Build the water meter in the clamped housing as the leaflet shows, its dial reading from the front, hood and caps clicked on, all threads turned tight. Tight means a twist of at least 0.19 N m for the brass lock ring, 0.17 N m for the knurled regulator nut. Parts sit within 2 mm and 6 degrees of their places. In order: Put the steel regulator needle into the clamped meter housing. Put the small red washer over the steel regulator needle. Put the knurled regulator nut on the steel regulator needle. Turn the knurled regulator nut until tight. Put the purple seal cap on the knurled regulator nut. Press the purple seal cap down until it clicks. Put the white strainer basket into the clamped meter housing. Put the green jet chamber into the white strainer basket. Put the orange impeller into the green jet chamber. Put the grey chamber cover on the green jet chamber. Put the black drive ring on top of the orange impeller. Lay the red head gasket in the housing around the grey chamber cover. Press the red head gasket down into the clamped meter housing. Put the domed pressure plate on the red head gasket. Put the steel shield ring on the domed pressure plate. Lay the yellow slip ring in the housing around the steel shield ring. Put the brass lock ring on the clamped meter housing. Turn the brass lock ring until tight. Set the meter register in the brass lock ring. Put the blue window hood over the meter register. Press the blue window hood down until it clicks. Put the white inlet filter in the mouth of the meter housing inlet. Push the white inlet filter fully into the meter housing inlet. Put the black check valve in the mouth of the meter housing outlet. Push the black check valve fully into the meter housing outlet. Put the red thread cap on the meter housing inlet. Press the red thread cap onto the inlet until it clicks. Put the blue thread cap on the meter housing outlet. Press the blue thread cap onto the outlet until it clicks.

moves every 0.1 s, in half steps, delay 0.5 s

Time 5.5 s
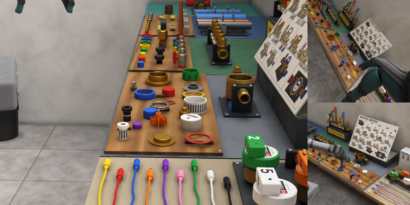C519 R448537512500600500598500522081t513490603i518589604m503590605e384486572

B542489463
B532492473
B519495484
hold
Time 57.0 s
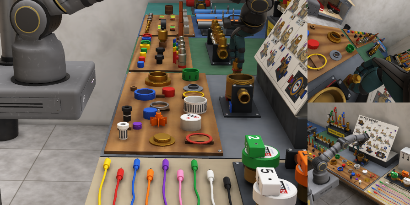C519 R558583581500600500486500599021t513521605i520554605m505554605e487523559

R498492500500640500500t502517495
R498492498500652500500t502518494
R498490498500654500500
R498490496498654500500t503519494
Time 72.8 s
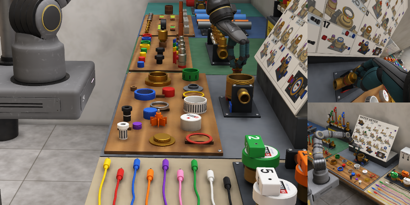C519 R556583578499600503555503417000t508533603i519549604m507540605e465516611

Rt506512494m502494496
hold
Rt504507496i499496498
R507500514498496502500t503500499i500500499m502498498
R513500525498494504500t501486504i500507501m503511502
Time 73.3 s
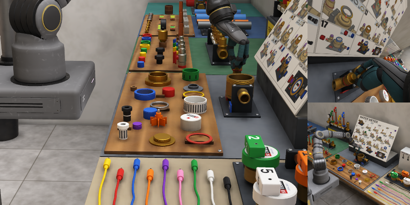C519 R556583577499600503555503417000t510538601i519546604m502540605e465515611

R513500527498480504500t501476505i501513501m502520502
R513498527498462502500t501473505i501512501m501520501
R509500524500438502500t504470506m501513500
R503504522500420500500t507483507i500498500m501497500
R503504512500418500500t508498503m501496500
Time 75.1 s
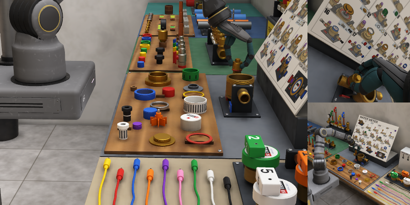C519 R558584580498600501592502462018t513523604i520554605m505553605e463502597

R500496500498554500500t503517495m499490496
R500496500498556500500t505517495i498491498
R500498498498556500500t506519494i498490497m500489496
R500498498498556500500t508519494
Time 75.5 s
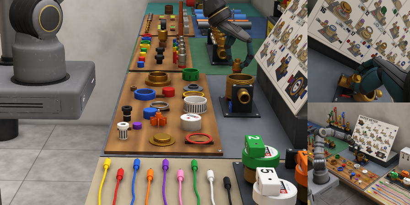C519 R558583580498600501589503455018t512523604i520554605m506553605e463504600

R500498498498554500500
R500498498498546500500
R500498498498536502500t511519494
R498498498500526502500
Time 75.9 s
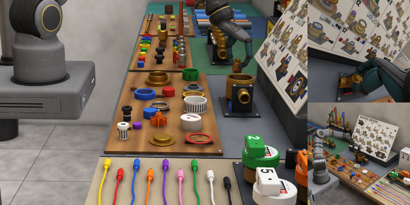C519 R558583580497600502574503433017t509524604i521553605m505553605e464511607

R498498498500522502500
R498500498500520500500
R498500498500520500500t512519494m499488495
R498500498500520500500
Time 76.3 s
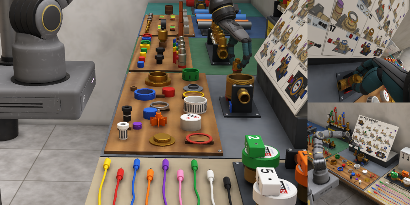C519 R558583581498600501553502415017t508524604i521552605m506553606e467518611

R498500498500520500500t513520494
R498500498500520500500
R498500498500520500500
R502500500500518500500t513520493i497490497
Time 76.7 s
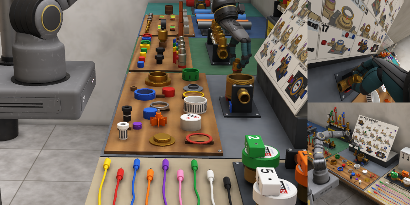C519 R558583581497600501542502409017t508524604i521552605m506554606e469521612

R502500500500518500500
R502500500500522500500
R502500498500526502500
R504500500500522502500
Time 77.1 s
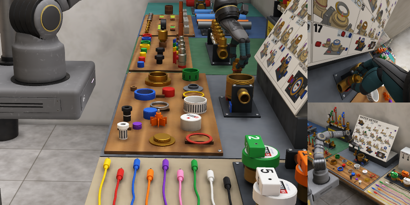C519 R558583580498600501532502405017t509523604i521552605m506553606e470523612

hold
R504500500500508500500
R500500498500496500500
hold
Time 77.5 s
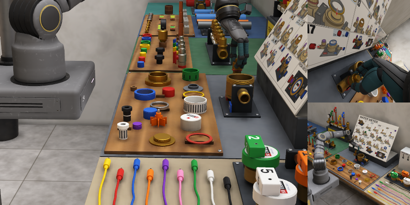C519 R557583580498600501523502403017t510524604i520553605m506552605e472525611

Ri498489496m499490496
hold
hold
R500498498t504511497i499494498m500495498
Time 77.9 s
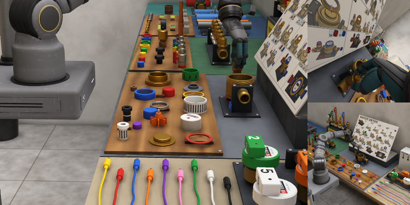C519 R557583580497600501514501401017t512523604i520553605m506552606e474527610

Rt499500500i500500501m501500500
Rt500499500i500501500m500501500
R500498498t500499500i500502500m500502500
Rt501499500m500502500
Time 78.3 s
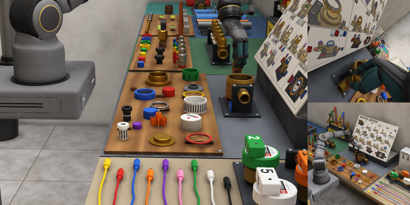C519 R557583580497600501517501401017t515523604i520553605m505552606e474526610

Rt501498500i499503500m500503500
Rt500495500i499505500m500506500
Rt499497500
Rt498499500
R500496498
R500476498t499501500
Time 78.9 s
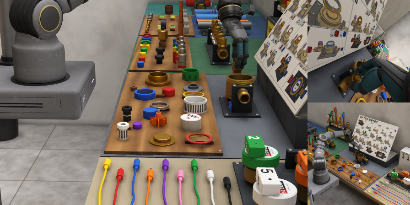C519 R557583580497600501517501401022t514521605i520555606m505555606e474526610

R496456494
R473454473500502498500
R444466449500506498500
R420488428500508498500
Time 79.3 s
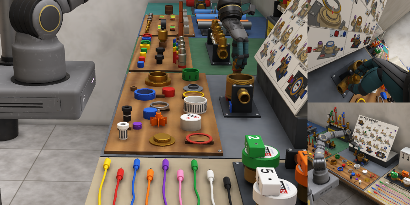C519 R557583580497600501516501401031t514517605i520560606m505560606e474526610

R404506415500510498500
R396518411498510498500
R394524409498510500500
R393526407498508500500e449468509
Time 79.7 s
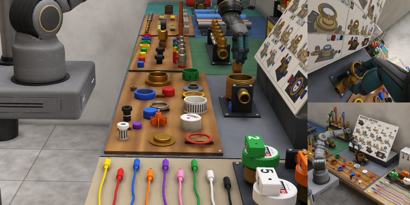C519 R557579580497600501516501401030t513518605i520560606m505561606e473524610

R395526407498508500500e456470504
R395526407498508500500e462472500
R395526407498510500500e468472494
R395528407500510500500e477474489
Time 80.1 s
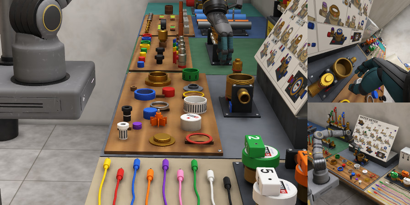C519 R544578568499600501512501401030t513518605i520560606m505561606e464516612

R395528407500510500500
R394528409500510500500
R394528409500508500500
R396534411500510500500
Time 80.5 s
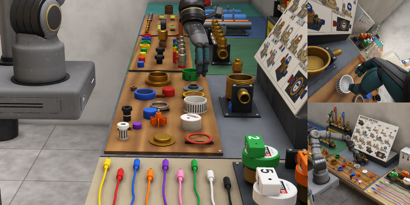C519 R528582554500600500508500400030t513518605i520560606m505561606e457511613

R400542413500510502500
R418552428498510502500
R439556447
R464542468
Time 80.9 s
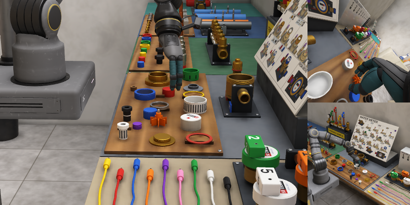C519 R512586540500600500503500400030t513518605i520560606m505561606e453506611

R483526483500502500500
hold
hold
hold
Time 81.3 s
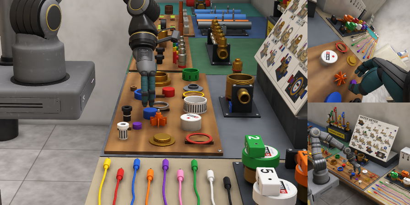C519 R497592526500600500498500400030t513518605i520560606m505561606e455503606

hold
hold
hold
hold
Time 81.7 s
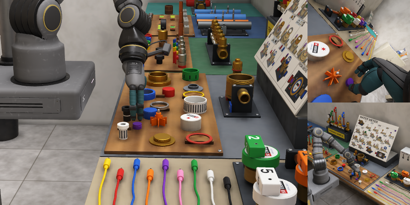C519 R493597523500600500496500400030t513518605i520560606m505561606e459504603

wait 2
R502512500
R500522500
R500532500
R500534500t500503500i500496500m500496500
R500526500t500505500i500493500m500494500
R500516498t500505500m500494500
R500508498t500505500i500493499m500493499
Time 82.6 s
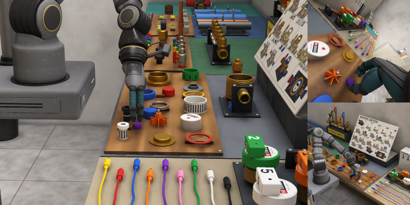C519 R493598523500600500496500400030t513518605i520560606m505561606e459504603

Rt499504500i500493499m500493499
Rt499500500m500496500
Rt500505499i500499500m500498499
Rt501512497i500498499m500497498
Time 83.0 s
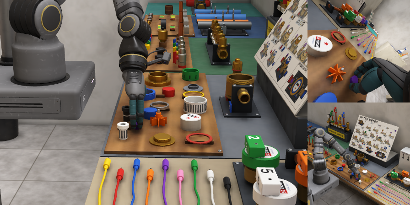C519 R493603523500600500496500400022t513521605i520556606m505556606e463506602

Rt502519494i499495498m500494497
R502496500i499493497m499493496
R504474502500500502500i498492497m499491496
R512448507500500506500i498491497
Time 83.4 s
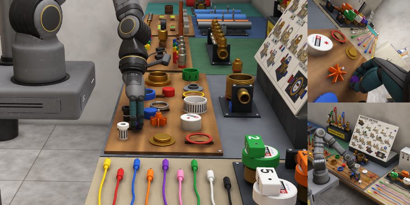C519 R492603523500600500496500400016t512522605i520550605m505551606e463506602

R533428524501500514500
R558424545501500522500
R583434566501500528500
R600450583500500532500
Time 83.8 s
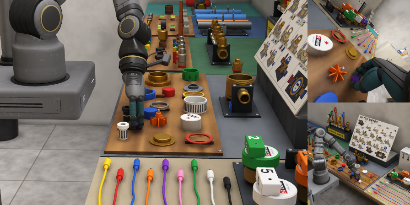C519 R493603523500600500496500400013t513526604i520551605m505552605e463506602

R610462592502500534500
R613470596502500534500
R615474596502500534500
R615474596502500530500
